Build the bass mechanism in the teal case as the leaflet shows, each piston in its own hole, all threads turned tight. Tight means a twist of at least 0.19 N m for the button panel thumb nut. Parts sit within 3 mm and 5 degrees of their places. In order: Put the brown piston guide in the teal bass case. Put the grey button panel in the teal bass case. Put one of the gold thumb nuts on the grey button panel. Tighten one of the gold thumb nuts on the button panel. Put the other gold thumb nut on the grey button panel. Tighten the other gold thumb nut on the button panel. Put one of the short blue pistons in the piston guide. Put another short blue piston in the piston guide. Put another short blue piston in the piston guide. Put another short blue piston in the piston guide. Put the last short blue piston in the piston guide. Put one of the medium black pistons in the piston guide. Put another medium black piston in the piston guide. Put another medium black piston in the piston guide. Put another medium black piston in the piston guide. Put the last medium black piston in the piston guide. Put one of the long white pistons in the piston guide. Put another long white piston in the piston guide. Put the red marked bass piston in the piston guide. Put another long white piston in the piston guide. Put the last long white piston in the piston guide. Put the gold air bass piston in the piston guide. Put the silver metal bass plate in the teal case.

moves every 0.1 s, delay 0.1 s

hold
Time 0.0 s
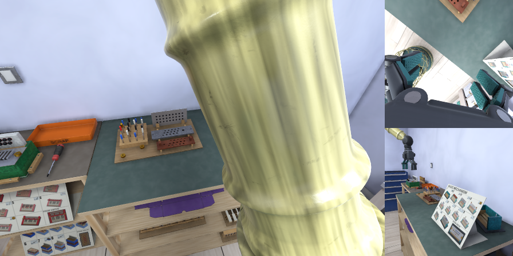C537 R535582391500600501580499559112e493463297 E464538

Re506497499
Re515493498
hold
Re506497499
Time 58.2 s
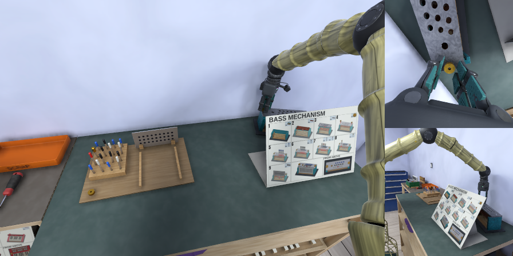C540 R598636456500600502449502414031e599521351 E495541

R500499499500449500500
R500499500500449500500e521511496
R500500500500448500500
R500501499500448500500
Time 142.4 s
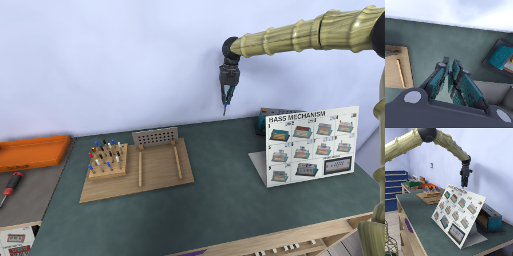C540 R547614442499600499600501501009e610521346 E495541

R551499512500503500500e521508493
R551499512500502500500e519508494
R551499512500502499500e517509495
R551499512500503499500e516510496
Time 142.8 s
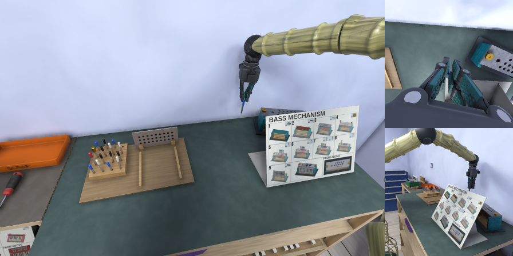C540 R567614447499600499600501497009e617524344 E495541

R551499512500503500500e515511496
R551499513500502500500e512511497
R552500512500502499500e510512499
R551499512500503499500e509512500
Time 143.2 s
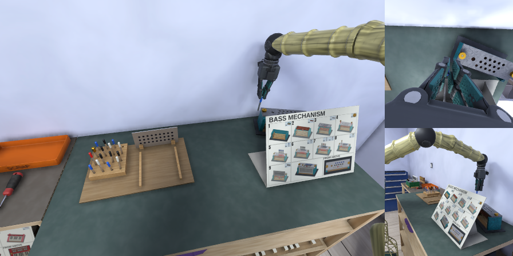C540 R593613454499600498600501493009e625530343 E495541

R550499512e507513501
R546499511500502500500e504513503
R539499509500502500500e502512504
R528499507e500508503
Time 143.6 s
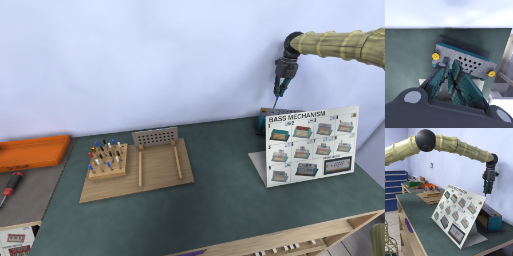C540 R614613460498600498599501489009e627536344 E495541

R517499504500501499500e499506502
R507498502
R501499500
hold
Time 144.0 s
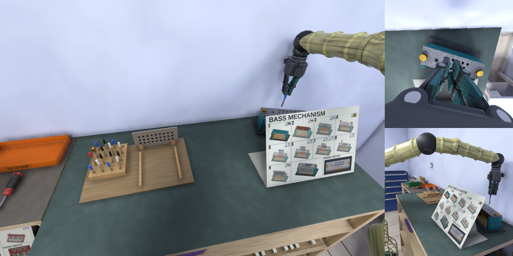C540 R622613461499600498599501488009e627538344 E495541

hold
hold
hold
R498499499
R497499499
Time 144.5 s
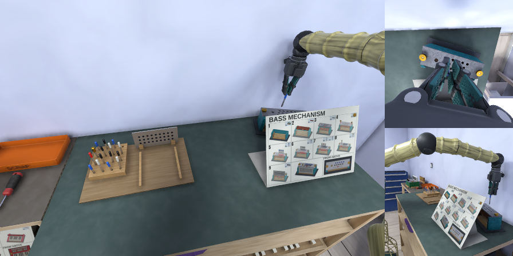C540 R621613461499600498599501488009e627538344 E495541

hold
hold
hold
R499504500500500499500
R499509500
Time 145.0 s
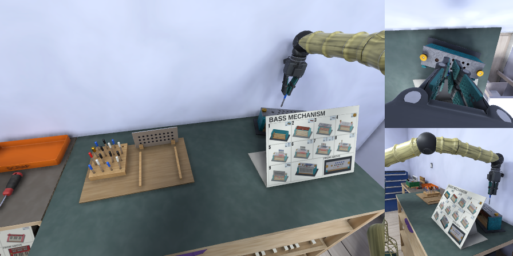C540 R621613461499600498599500488009e627538344 E495541

R499517500501500499500
R499523500501500499500
R500527500
R499527500
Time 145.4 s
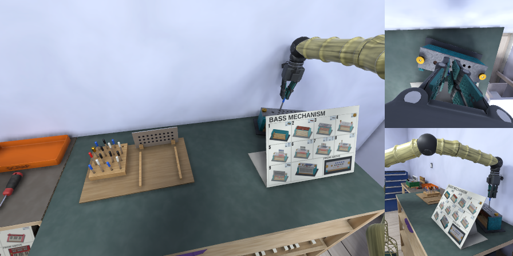C540 R621620461501600498599499488009e627540345 E495541

R499527500e502513503
R499525500e502514503
R500519499
R499513499
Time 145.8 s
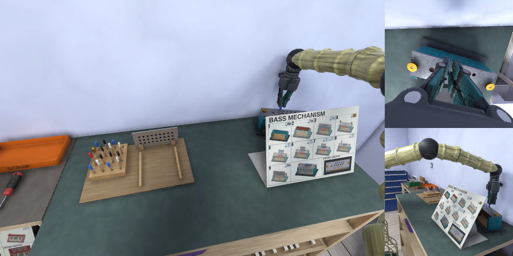C540 R621634462501600498599499488009e627547347 E495541

R499505500
R499501499500500499506
hold
R499499500
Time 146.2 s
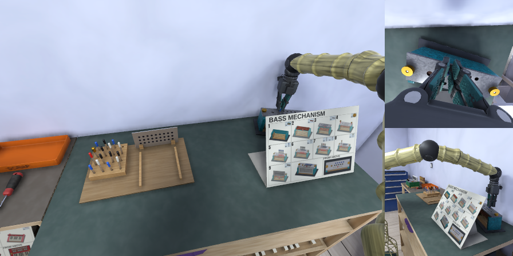C540 R621636462502600498599498488015e627547347 E495541

hold
hold
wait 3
R497493499
R492486498
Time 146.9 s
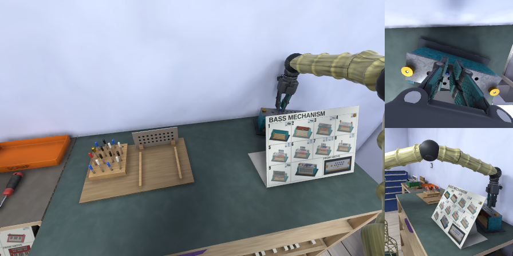C540 R621636462502600498599498488015e627546347 E495541

R479483495500499500500
R465485491501498500500e501484495
R451491488500498500500e498485496
R442497486500498500500
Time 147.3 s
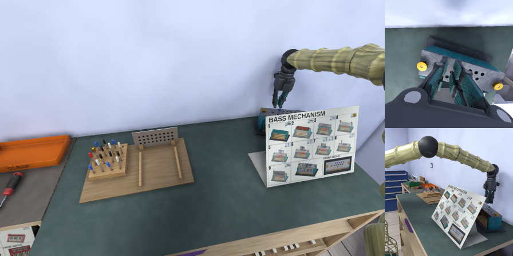C540 R610630459502600499599498490015e626540345 E495541

R438501486500497500500
R437501485500497500500e486487504
R437500485500497501500
R438501485500497501500
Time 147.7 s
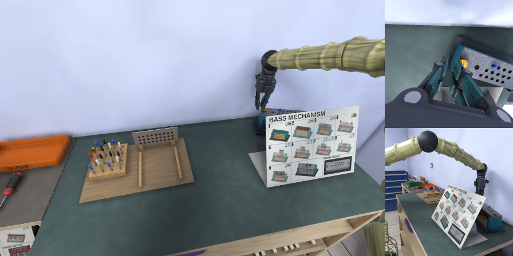C540 R586630453502600500600498493015e622534346 E495541

R438502485500497501500e479490508
R437501485500497500500e478492508
R437501485500497500500e474492509
R438501485500497501500e472491509
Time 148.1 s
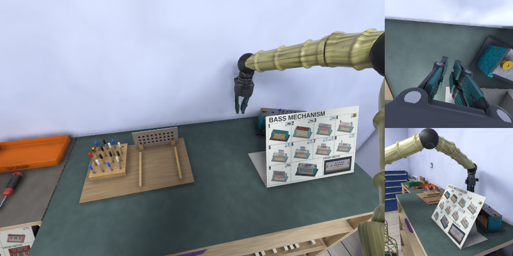C540 R555631445502600500600498499015e609528350 E495541

R437501485500497501500e470493510
R437501485e468494510
R437501484500498500500e466495510
R438501485500497500500e465496509
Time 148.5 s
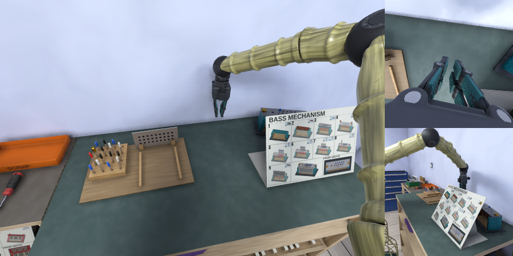C540 R531632439501600500600499502015e598526354 E495541

R437501485500497501500e463497509
R437501485500497501500e462498508
R437501485501497500500e461500508
R438502485501497500500
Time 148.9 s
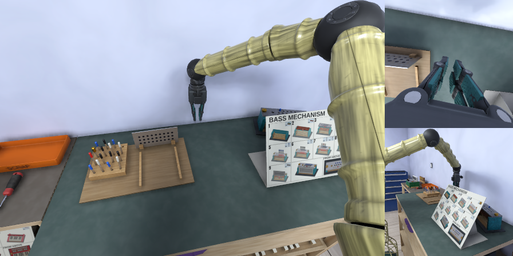C540 R500632431501600501600499507015e577524358 E495541

R439502485500497501500
R438501485500497501500e457503505
R437501484500497500500e456506504
R437502484501497500500e455506502
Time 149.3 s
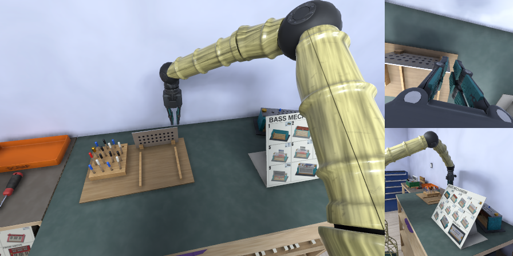C540 R473633424501600501599499512015e557526360 E495541

R437502485501497501500e454507501
R438501485500497501500e452508499
R438501484500497500500e453510497
R438501484501497500500e453512496
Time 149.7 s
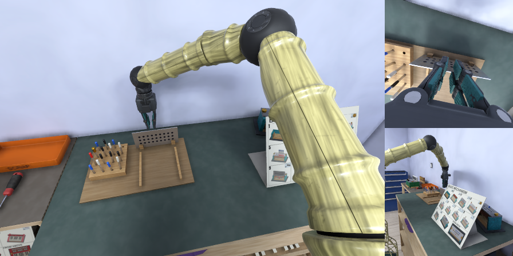C540 R446634417501600501599499516015e536529360 E495541

R438502485501497501500e452514494
R440502485501497501500e452515492
R446501486e457514491
R454501488501498501500e462513492
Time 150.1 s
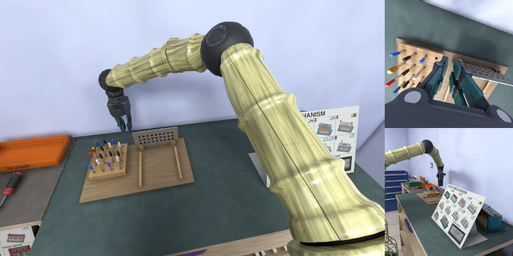C540 R419635410501600502598498520015e515536356 E495541

R468501492e474509493
R481500496500499500500e484507495
R493500498e494504498
R498500499
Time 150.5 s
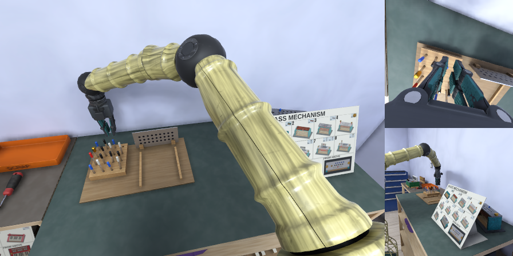C540 R406635407501600502598498522015e506540354 E495541

hold
hold
hold
hold
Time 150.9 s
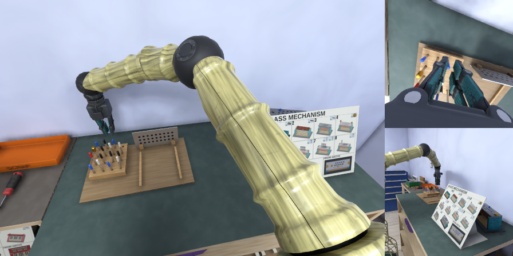C540 R406635407501600502598498522015e507539354 E495541

R501501500
hold
R501500501
hold
hold
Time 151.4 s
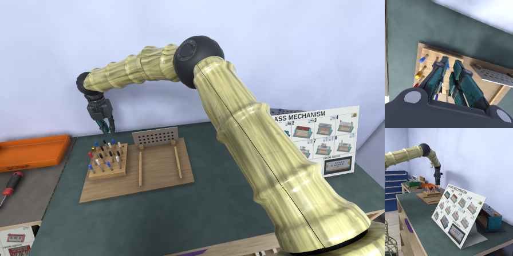C540 R407635407501600502598498522015e507539354 E495541

R500500499
R500502499
R501507499
R501513499
R502517499
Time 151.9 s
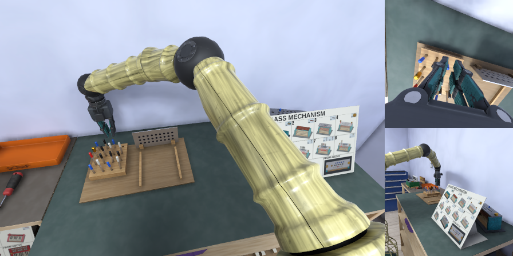C540 R407638407501600502598498522015e507540354 E495541

R501517499
R500513499
R500508499
R501503500
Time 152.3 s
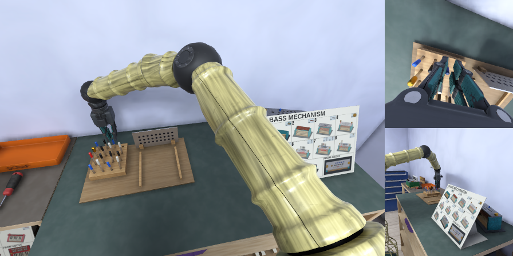C540 R407644406501600502598498522015e506543354 E495541

hold
R500500500501500501493
hold
R500500500500500500500
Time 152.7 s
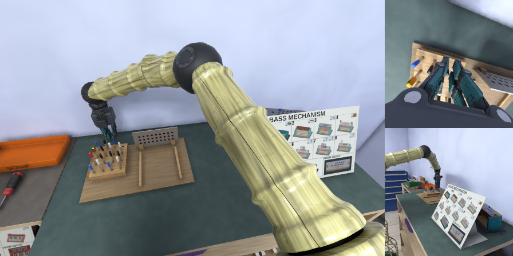C540 R407645406500600503598499522009e506543355 E495541

hold
hold
hold
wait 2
R500493500e503499501
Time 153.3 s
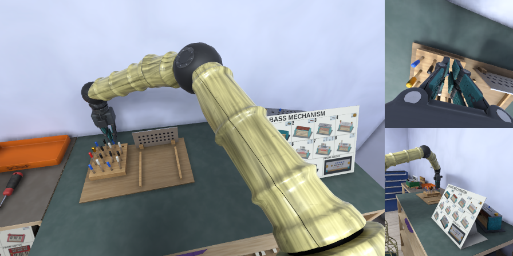C540 R407645406501600503598499522009e506543355 E495541

R500485500
R501474500
R501463499
R504455501e509476496
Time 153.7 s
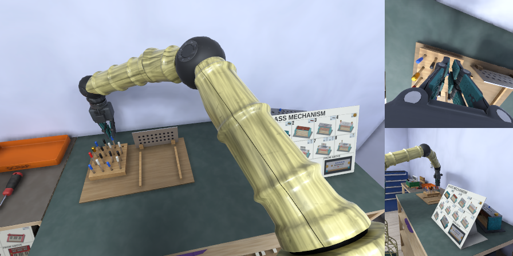C540 R408634406500600503598499522009e508537353 E495541

R510453503e514475497
R522461506499501500500e522476500
R533471508e530478502
R544483511499502500500e538481504
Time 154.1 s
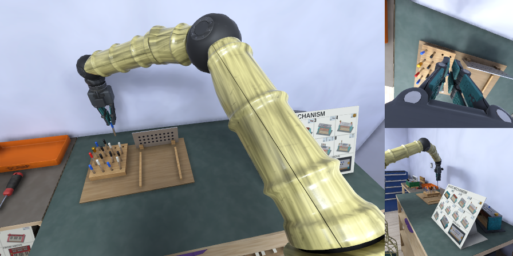C540 R417617409500600503598499521009e518526353 E495541

R550492512500503499500e541485505
R552497512500503499500e543488506
R552499512499502500500
R552500512499502500500
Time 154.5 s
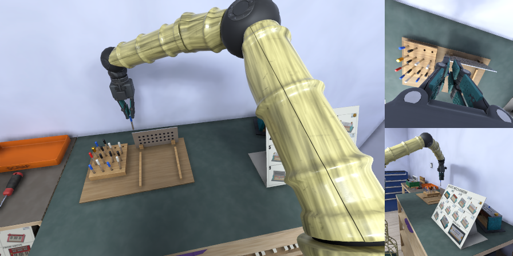C540 R439615414501600502598499517009e537520356 E495541

R552500512499502499500e540493501
R553499512499502499500e540495501
R552499512499503499500e540496500
R553499512500503499500e539495499
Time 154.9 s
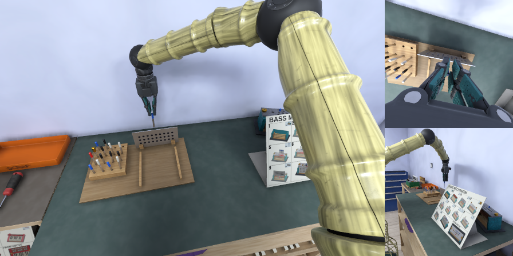C540 R462615420501600502599499514009e555517356 E495541

R553499512500502499500e538496497
R552499512499502499500e537497496
R552499512499503499500e536499496
R552500512e536499495
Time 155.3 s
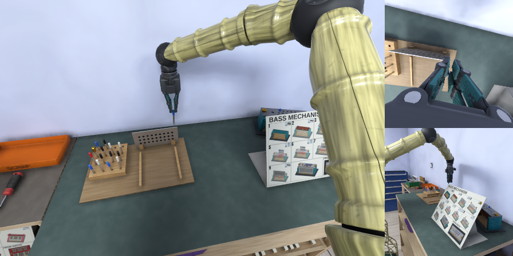C540 R482615425502600501599498511009e567516356 E495541

R552500512500502500500e535500494
R552499512500503500500e534501494
R552499512499503499500e533502493
R552499512499502499500e531502493
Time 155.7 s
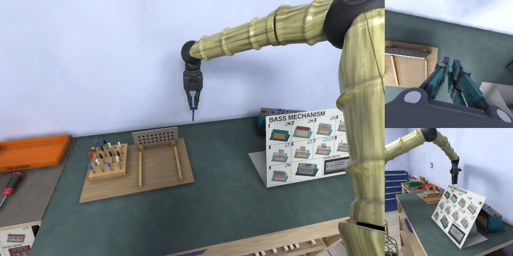C540 R508614431502600501600498506009e587516353 E495541

R552499512500502499500e531503492
R551499512500502499500e530504492
R552499512500502499500e528505492
R552499512500503500500e527505492
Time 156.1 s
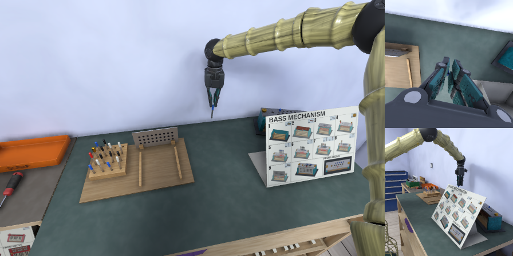C540 R531614437503600500600497503009e601518349 E495541

R552499512500503500500e526506492
R552499511500502499500e524506492
R551500511500502499500e523507493
R551499512500503499500e522508493
